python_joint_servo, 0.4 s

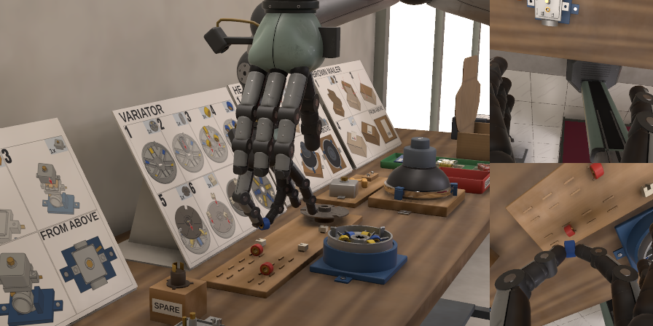R joints 110 11 -118 81 -72 23 -83, 586 -78 971, -1 -4 -100, -48 -88 4, 8, tips 0 -15 145, 23 86 141, 0 11 147, -23 83 142. L joints -22 137 46 125 -72 41 -111, 414 254 1152, 0 0 -100, 0 -100 0, 126, tips 0 76 145, 23 -74 147, 0 -74 147, -23 -74 147. Torso joints 733. Base. Camera 110 1018 1309, 41 -89 -21, -91 -42 0
right.servo_j([1.928, 0.193, -2.059, 1.412, -1.259, 0.399, -1.452])
right.gripper.move(0.008)
right.move_thumb(0.000, -0.015, 0.145)
right.move_index(0.023, 0.086, 0.141)
right.move_middle(0.000, 0.011, 0.147)
right.move_ring(-0.023, 0.083, 0.142)
left.servo_j([-0.388, 2.385, 0.802, 2.178, -1.263, 0.723, -1.931])
left.gripper.move(0.126)
left.move_thumb(0.000, 0.076, 0.145)
left.move_index(0.023, -0.074, 0.147)
left.move_middle(0.000, -0.074, 0.147)
left.move_ring(-0.023, -0.074, 0.147)
torso.move(0.733)
base.move(0.000, 0.000, 0.000)

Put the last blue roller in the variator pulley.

right.servo_j([1.978, 0.373, -2.063, 1.688, -1.227, 0.358, -0.876])
right.gripper.move(0.000)
right.move_thumb(0.000, -0.009, 0.142)
right.move_index(0.023, 0.082, 0.143)
right.move_middle(0.000, 0.001, 0.143)
right.move_ring(-0.023, 0.082, 0.142)
left.servo_j([-0.389, 2.385, 0.801, 2.180, -1.262, 0.721, -1.930])
